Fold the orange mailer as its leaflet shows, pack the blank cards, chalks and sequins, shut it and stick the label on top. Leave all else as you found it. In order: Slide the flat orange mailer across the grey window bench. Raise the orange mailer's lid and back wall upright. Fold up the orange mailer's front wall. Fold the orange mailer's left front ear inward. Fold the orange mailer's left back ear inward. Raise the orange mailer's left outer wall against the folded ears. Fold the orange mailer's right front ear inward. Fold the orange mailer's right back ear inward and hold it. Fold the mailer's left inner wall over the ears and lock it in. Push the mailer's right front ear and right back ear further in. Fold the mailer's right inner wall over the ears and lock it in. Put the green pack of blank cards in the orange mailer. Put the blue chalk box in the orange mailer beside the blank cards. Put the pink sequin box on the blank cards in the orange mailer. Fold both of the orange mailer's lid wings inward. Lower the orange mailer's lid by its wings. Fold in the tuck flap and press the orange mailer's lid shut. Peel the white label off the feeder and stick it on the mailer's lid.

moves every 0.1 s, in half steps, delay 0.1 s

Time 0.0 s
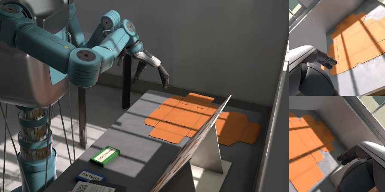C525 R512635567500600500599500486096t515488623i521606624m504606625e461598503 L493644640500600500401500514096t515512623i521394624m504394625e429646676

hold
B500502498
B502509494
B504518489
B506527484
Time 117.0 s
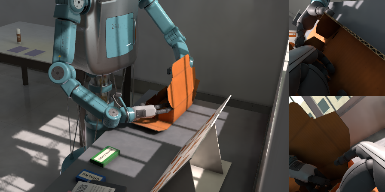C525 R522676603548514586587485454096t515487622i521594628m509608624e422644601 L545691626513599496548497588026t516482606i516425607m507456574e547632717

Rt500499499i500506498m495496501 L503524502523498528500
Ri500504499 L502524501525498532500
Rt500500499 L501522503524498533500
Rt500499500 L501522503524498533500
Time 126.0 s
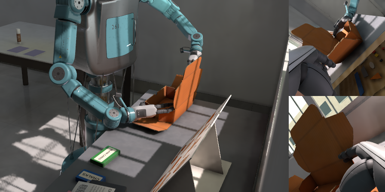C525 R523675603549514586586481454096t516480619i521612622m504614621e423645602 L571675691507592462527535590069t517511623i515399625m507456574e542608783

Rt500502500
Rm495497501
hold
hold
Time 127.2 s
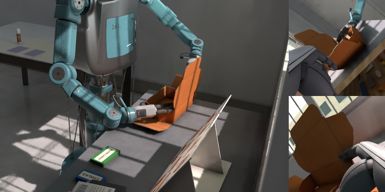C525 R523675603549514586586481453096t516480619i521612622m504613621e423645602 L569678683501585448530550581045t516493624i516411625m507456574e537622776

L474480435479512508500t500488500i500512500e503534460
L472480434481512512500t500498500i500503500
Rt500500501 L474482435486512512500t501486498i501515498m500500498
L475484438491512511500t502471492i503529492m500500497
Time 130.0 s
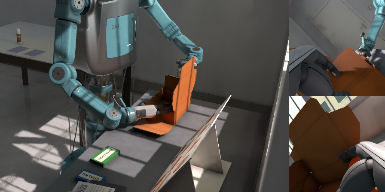C525 R523675602549514586586482453096t515480619i521612621m504612621e423645602 L550666646476575438532567567023t515480625i515428625m507456574e542633754

Ri500503498m497498501 L488512469505504499500
Ri500503498m496498501 L489518472516504496500
L490522478526502495500
L493524484533500492500i500499501
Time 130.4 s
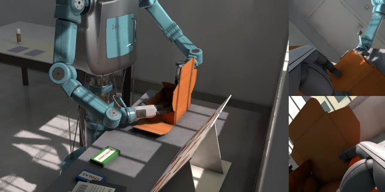C525 R523675602549514586586482453096t515480619i521611622m504613622e423645602 L547669641476581446535559573023t515480625i515427625m507456574e547631748

Ri500504497m496498500 L495526490533500487500i500499500
L499520495526500488500i501501500
Rt500499500
L502504501505500499500i501504500
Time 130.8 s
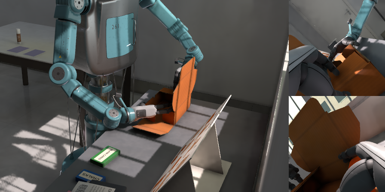C525 R523675602549514586586482453096t515480619i521611622m504613621e423645602 L547673640482590461538543582025t515480625i515423626m507456574e553627745

Li501505499
hold
Rt500501500 L500506500503500499500i500506499
Rm496499500 L499512497513500494500i500506499
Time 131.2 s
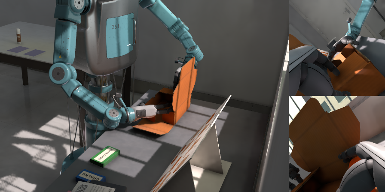C525 R523675602549514586586482453096t515480619i521612622m504613621e423645602 L547673640482591462538542582024t515480625i515424625m507456574e553627745

L501518494526500488500i500506499
Rm496499501 L501516494533502485500i501507500
L500512496535500484500i501506500
L499512497535500484500e523476458
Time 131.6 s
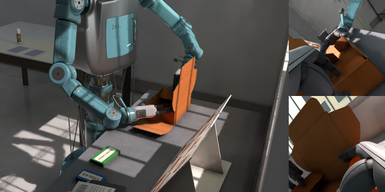C525 R523675603549514586586482453096t515480619i521612622m504614621e423645602 L547676640491598481542521588022t515480625i516428625m507456574e558622739

L500514496535500484500e519480453
L499518495534500486500e513486447
L497522493534500486500i500501500
L495522492533500485500i499500500
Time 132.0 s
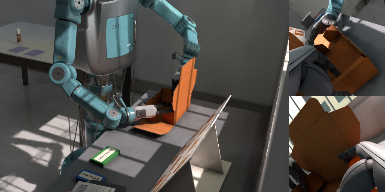C525 R523675602549514586586482453096t515480619i521612622m504614621e423645602 L547679639502600505542495590021t515480625i516430625m507456574e561619728

Rm497497500 L496520491533500485500
L496524491529500487500i499499500
L498526492522500490500
Rm496498501 L499518495513500494500i500499500
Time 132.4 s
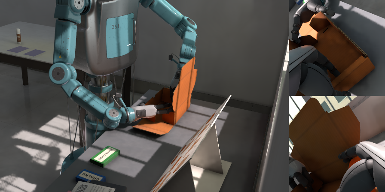C525 R523675602549514586586482453096t515480619i521612622m504613621e423645602 L547683638511596525541473587022t515480625i515428625m507456574e559619716

hold
hold
hold
L501502503t500494500i500499500
hold
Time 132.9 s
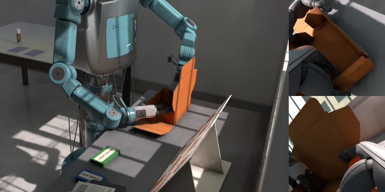C525 R523675602549514586586482453096t515480619i521612622m504614621e423645602 L547684638512596527540471587022t515479625i515427625m507456574e559619715

L502504504t500494500
L502504504t500495500
L501504505t500495500
L501502505t500495500
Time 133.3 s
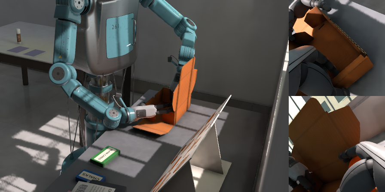C525 R523675602549514586586482453096t515480619i521612622m504614621e423645602 L547684639512596527540471587015t515472625i515426625m507456574e559619716

L503502507t500500499
L503502507t501487495i502515497m500500498
Lt503473489i504530491m500500497
Rm496499500 Lt505464483i506537485
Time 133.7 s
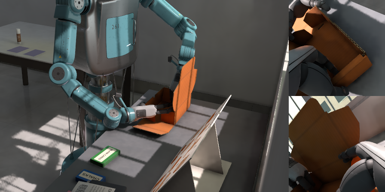C525 R523675603549514586587482453096t515480619i521612622m504613621e423645602 L547685640512596527540471587006t515466623i516433624m507456574e559619717

R500506500 Li504524489m500500497
Lt504466482i504521490m500500497
Li504521490
Lm500500497
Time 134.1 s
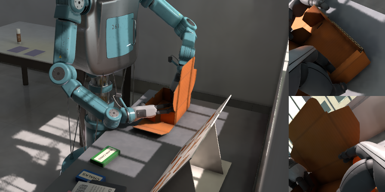C525 R523675603549514586587482453096t515480619i521612622m504614621e423645602 L547685641512596527540470587000t516462622i517443622m507455571e559619717

L500500496
Rm496499500
L500504496t505466481m500500497
L500508496
L500512496
L499514497m500500497
